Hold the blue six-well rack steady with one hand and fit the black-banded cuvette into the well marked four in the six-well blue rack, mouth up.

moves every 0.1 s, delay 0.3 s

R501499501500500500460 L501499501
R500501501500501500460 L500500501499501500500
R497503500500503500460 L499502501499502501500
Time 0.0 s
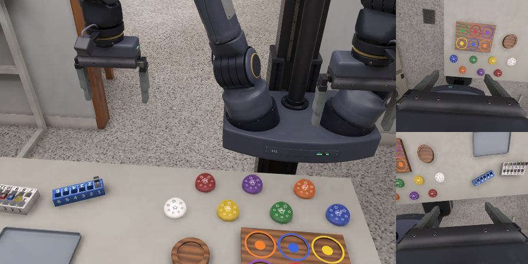C538 R455598403500600500400500509110e494536471 L565593372500600500400500509110e619538428

R492508499501506499500 L496504502498504501500
R488513498502510499466 L493507502496506502500
R483518496503513498500 L489510503495508503500
R480521496503515498500 L488512503495510503500
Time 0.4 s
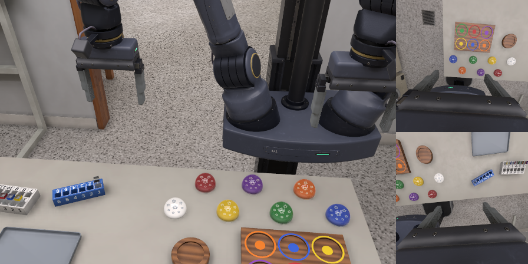C538 R453600403501600501401501513085e494536469 L564594372499600499401500512110e619538429

R479522496503516498500 L487512502494511503500
R479522495502516498500 L487512503494510503500
R479523495502516498500 L488512503494510503500
R479523496503517498500 L487513503494511503500
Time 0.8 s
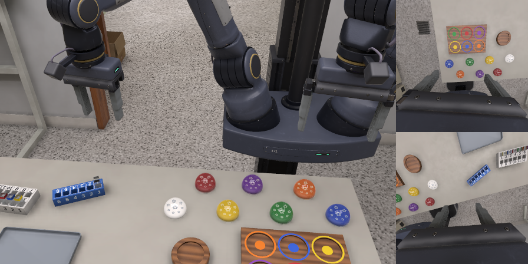C538 R444609400505600505406503535065e489539459 L558599373495599491404497526110e620537430

R479522495503517498500 L487512503494511503500
R479523495503516498500 L487512503494511503500
R479523495503516498500 L487512503494511503500
R479522495503516498500 L487512503494510504500
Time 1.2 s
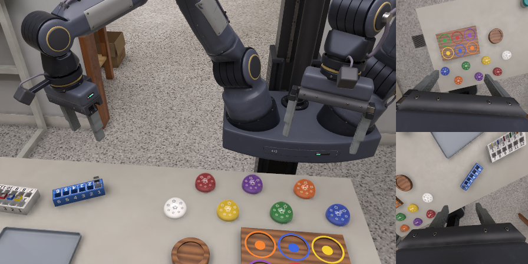C538 R436619398510599507417504555065e484544451 L553604373489598484408496540110e621537431

R479522495503517498500 L487512503495510504500
R479523495503517498500 L486512503494511503500
R479523494502516498500 L486513503494511503500
R479523495502516498500 L487512503494510503500
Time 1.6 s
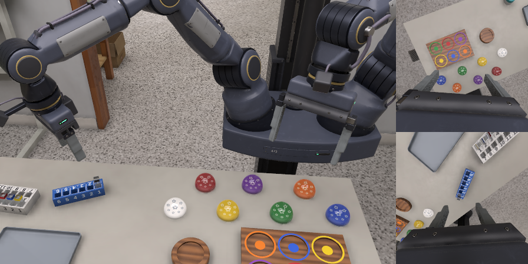C538 R426629395515598509433503574065e476553441 L546610374482596478416496554110e621537431

R480521496503515498500 L488511503495510503500
R483518496503513498500 L489510503495509503500
R487513496501510499500 L493507502496506502500
R492509498501507500500 L496504503498504501500
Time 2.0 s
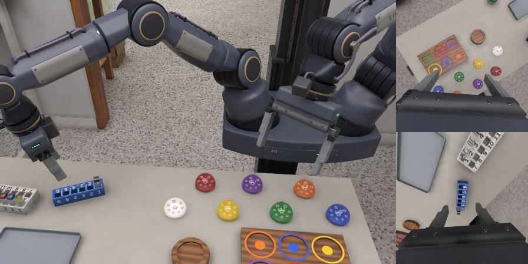C538 R416640393521597509454502589065e468566433 L540616375474593473426499568110e620537430

R497503500500504500500 L498501502499502501500
hold
R501499501 L501500501
hold
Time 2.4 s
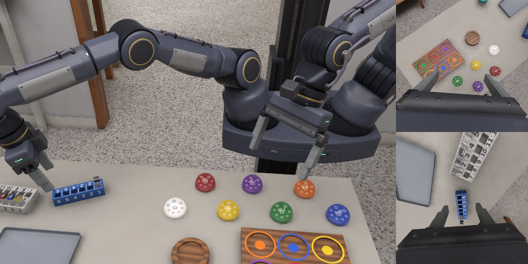C538 R411645391524597509466500594065e462579430 L536619376469591472433500574110e619538429

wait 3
R501498501 L502499501
R501497502
L502499502
hold
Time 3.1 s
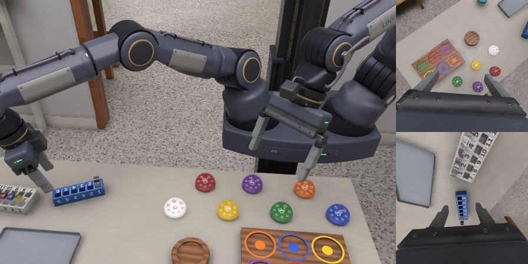C538 R411645391524597508467500594065e461579430 L536619376469591472433500574110e619538429

R502499501
hold
R501500500
R502504501
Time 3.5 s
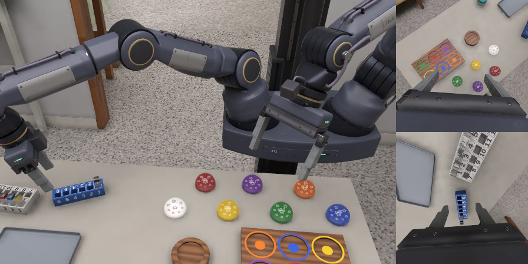C538 R411645391524597508467500594065e461579430 L536619376469591472433500574110e619538429

R503510501
R505518501
R505525501501500500500
R505523501
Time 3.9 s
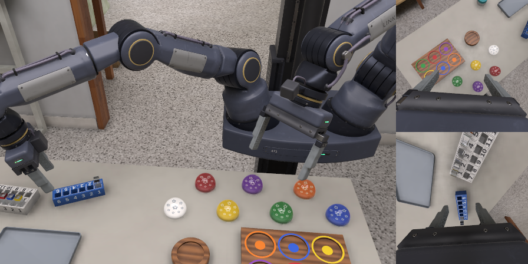C538 R411647391524597508467500594065e462579430 L536619376469591472433500574110e619538429

R504520501
R504515501
R503511501
R502507501
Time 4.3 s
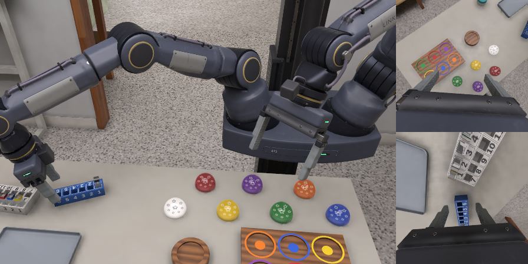C538 R412656391525596509467499594065e461580429 L536619376469591472433500574110e619538429

R502504502
R501501501
hold
hold
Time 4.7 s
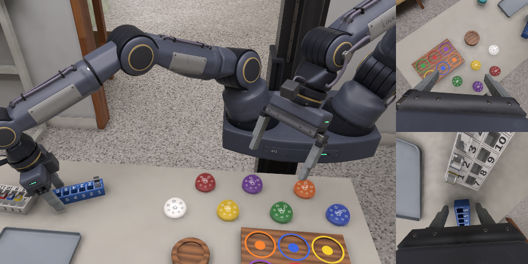C538 R413661391525597509467500594065e461581428 L536619376469591472433500574110e619538429

R501499501500500500460
R501499501500500500460
R501499501500500500460
R501498501500500500460
R501498501500500500460
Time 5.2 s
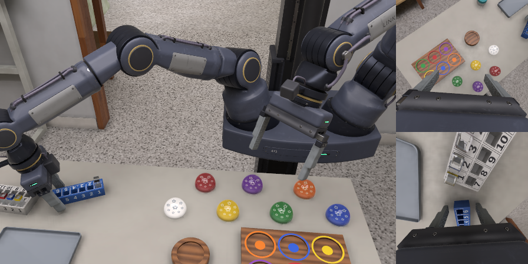C538 R413662391525597509467500594065e461582428 L536619376469591472433500574110e619538429

R501499501499500500465
hold
hold
hold
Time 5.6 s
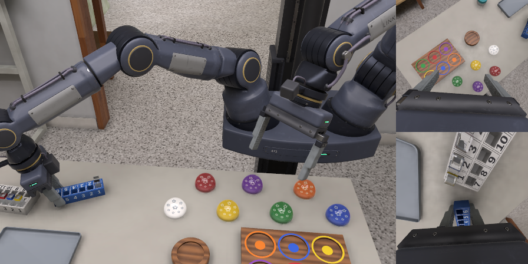C538 R413662391525596509467500594034e461582428 L536619376469591472433500574110e619538429

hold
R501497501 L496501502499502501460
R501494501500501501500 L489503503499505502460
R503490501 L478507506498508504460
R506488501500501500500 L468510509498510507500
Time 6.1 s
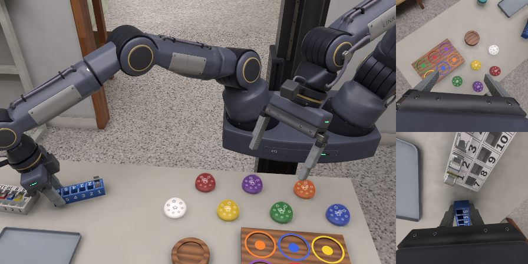C538 R413662391525596509467500594034e461582428 L536619376469591472433500574110e619538429

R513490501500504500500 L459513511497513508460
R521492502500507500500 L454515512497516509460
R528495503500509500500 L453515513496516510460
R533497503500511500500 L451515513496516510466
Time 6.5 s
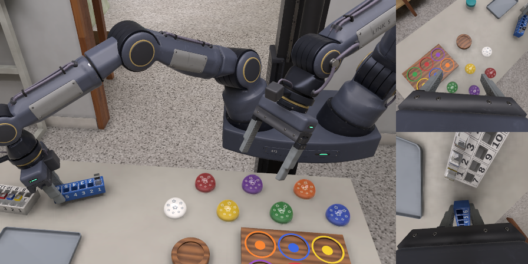C538 R414659392524597508468500595035e462579429 L527622378461588473441498581085e615540426

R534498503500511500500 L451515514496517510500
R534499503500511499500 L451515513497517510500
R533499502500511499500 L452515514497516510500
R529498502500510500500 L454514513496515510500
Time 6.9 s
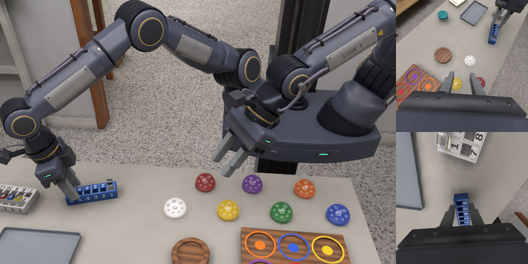C538 R425657392525597505481500598034e468567432 L506629383444581480462496592030e606547417

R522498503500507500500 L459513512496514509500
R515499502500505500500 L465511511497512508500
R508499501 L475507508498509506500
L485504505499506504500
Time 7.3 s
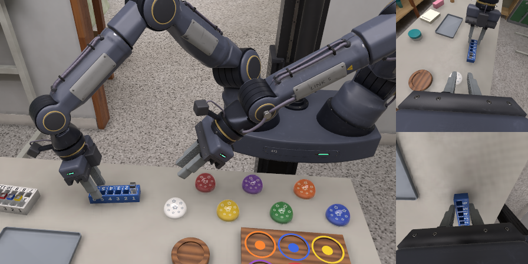C538 R439657393526597501497500600034e474558436 L484636388430571492486497599025e595560406

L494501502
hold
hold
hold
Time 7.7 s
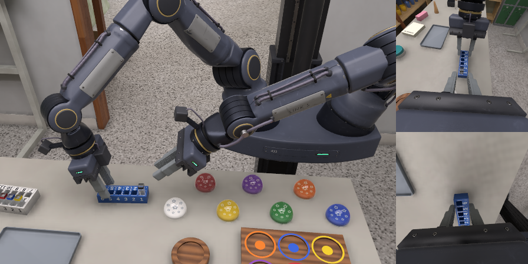C538 R443657393526597500502500600034e476555437 L473640392424565501501500600025e590572400

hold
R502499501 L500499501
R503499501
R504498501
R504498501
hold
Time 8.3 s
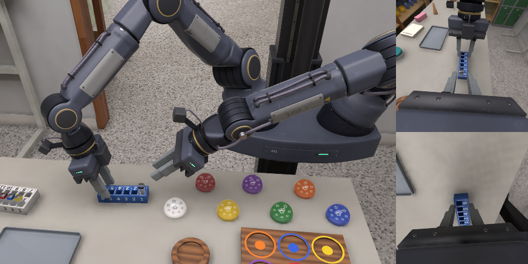C538 R443657394526597500502500600034e476555437 L472640392423564501501500600025e589573399

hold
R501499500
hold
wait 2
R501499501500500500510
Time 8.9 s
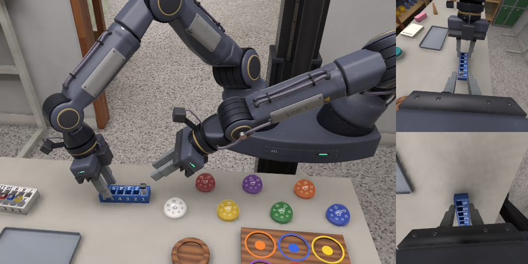C538 R444657394526597500502500600034e477555437 L472640392423564501501500600025e589573399

hold
hold
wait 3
R501500501
R500502501
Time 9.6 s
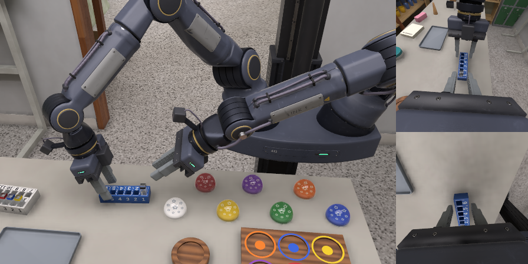C538 R444657393526597500502500600044e477555437 L472640392423564501501500600025e589573399

R499505501
R499509501
R499509501
R499507501
R499503500
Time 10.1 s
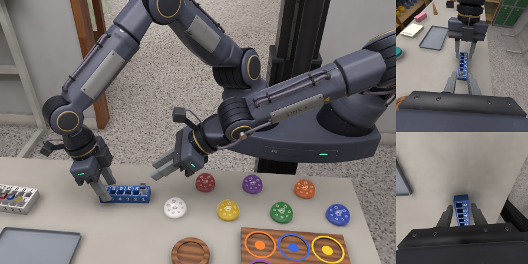C538 R443659394526597500502500600044e476556436 L472640392423564501501500600025e589573399

hold
R501500501
hold
hold
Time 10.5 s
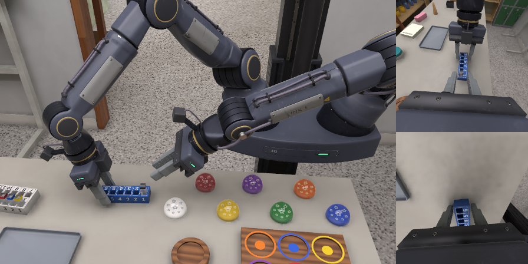C538 R442662393526597500502500600044e475558435 L472640392423564501501500600025e589573399

hold
R501498501500500500460
R501498501500500500460
R501499501500500500460
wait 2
R501499500500500500465
hold
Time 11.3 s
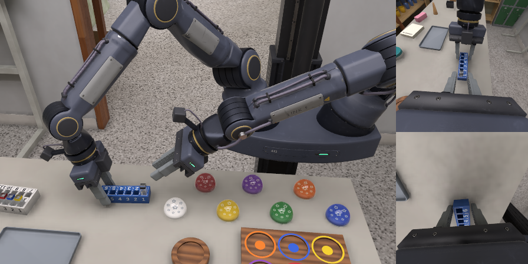C538 R442662394526597500502500600039e475558435 L472640392423564501501500600025e589573399

hold
hold
hold
hold
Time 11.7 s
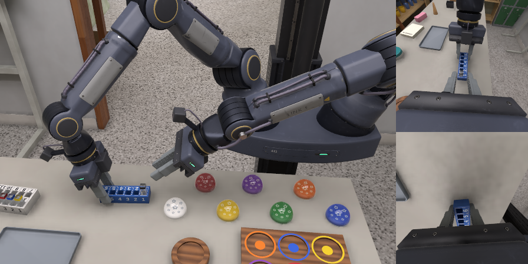C538 R442662393526597500502500600034e475558435 L472640392423564501501500600025e589573399

L499503501
L496509501
L492517501500501500500
L490522501
R501499501 L489522501499501500500
L489517501
L490513501
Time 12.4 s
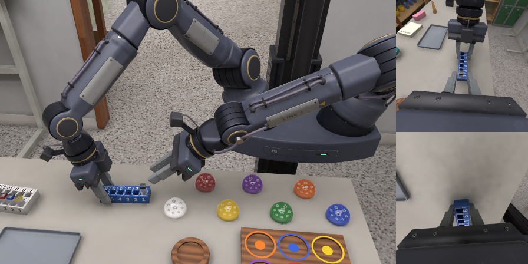C538 R442662393526597500502500600034e475558435 L469646392424565502502500600025e585579398

L492509501500500501500
L495506501
L497502501
hold
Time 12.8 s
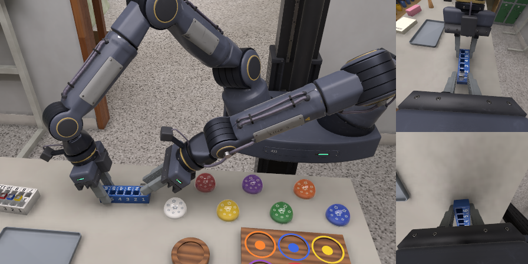C538 R442662393526597500502500600034e475558435 L465653392424565502503500600025e581583398

L500499501
hold
hold
L501499501500500500492
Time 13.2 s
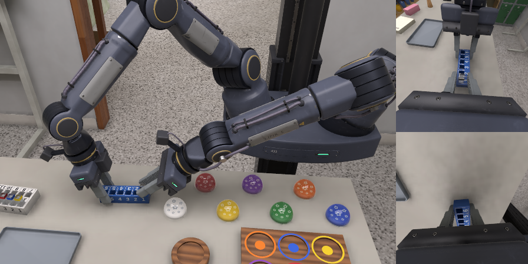C538 R442662394526597500502500600034e475558435 L462655392423564502503500600025e579586399

hold
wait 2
L501499501500500500492
hold
L501499501500500500495
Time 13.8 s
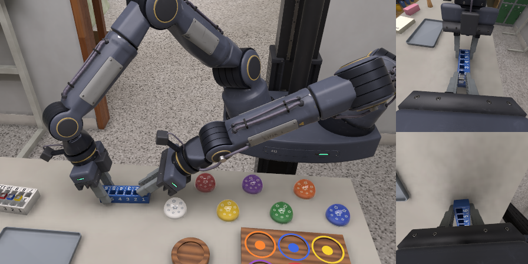C538 R442662394526597500502500600034e475558435 L462655392423564502503500600017e579586399

hold
L502499501500500500495
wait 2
L501497501
L501495501
L501491501
L501489501
